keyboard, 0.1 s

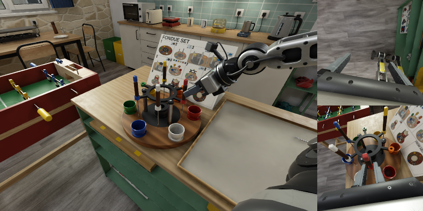R 106 270 433, -56 71 43, 62 0 79, 21. L -436 223 -34, 0 100 0, 82 0 57, 110. Base. Head -34 37. Camera 455, 0 61 80, 100 0 0

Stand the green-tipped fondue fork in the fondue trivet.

R> d17 r7 s3 k2 e3 j1
